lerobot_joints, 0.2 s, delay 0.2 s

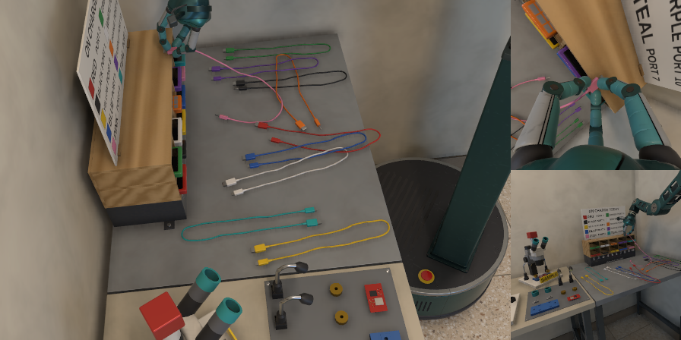R joints -24 52 58 36 -106 51, 612 324 222, 41 28 -87, 86 -45 25, 12, tips 0 -18 153, 10 6 153, -13 7 152. Torso joints 696. Base. Camera -121 1105 1058, 35 -51 -78, -86 -50 -6
{"j1.pos": -24.5, "j2.pos": 51.7, "j3.pos": 57.5, "j4.pos": 35.8, "j5.pos": -106.3, "j6.pos": 51.2, "grip.pos": 8, "thumb_x.pos": 0.0, "thumb_y.pos": -17.6, "thumb_z.pos": 152.7, "index_x.pos": 9.8, "index_y.pos": 5.7, "index_z.pos": 153.0, "middle_x.pos": -12.7, "middle_y.pos": 7.4, "middle_z.pos": 152.4, "t1.pos": 696.0, "forward.pos": 0.0, "left.pos": 0.0, "turn_left.pos": 0.0}

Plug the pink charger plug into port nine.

{"j1.pos": -24.2, "j2.pos": 51.7, "j3.pos": 55.9, "j4.pos": 36.2, "j5.pos": -104.7, "j6.pos": 50.1, "grip.pos": 0, "thumb_x.pos": 0.0, "thumb_y.pos": -10.3, "thumb_z.pos": 151.7, "index_x.pos": 6.4, "index_y.pos": 3.2, "index_z.pos": 151.0, "middle_x.pos": -9.5, "middle_y.pos": 5.8, "middle_z.pos": 152.5, "t1.pos": 696.0, "forward.pos": 0.0, "left.pos": 0.0, "turn_left.pos": 0.0}
